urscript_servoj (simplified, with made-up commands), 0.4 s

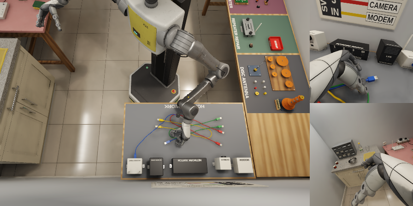R joints -35 109 60 134 -113 70 -40, 491 -338 435, 65 42 -63, 48 -87 -8, 104, tips 9 -10 133, 25 112 135, 7 113 135, -11 113 131. L joints -36 34 7 124 -2 -44 104, 379 543 37, 63 -23 -74, -35 -94 0, 15, tips 16 -29 123, 18 -73 124, 7 -47 80, -11 -44 71. Torso joints 732. Base. Camera 614 567 1277, -25 -22 -94, -71 71 2
right: servoj([-0.6192, 1.9009, 1.0473, 2.3448, -1.9638, 1.2185, -0.7022])
right: rq_move(0)
right: set_thumb([0.009, -0.010, 0.133])
right: set_index([0.025, 0.112, 0.135])
right: set_middle([0.007, 0.113, 0.135])
right: set_ring([-0.011, 0.113, 0.131])
left: servoj([-0.6308, 0.6000, 0.1229, 2.1661, -0.0315, -0.7741, 1.8169])
left: rq_move(218)
left: set_thumb([0.016, -0.029, 0.123])
left: set_index([0.018, -0.073, 0.124])
left: set_middle([0.007, -0.047, 0.080])
left: set_ring([-0.011, -0.044, 0.071])
set_torso([0.732])
set_base([0.000, 0.000, 0.0000])

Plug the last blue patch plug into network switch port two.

left: servoj([-0.5512, 0.5810, 0.0686, 2.1036, -0.0702, -0.7785, 1.8167])
left: set_thumb([0.016, -0.030, 0.123])
left: set_index([0.017, -0.073, 0.124])
left: set_ring([-0.011, -0.043, 0.071])
set_base([0.000, 0.000, -0.0001])
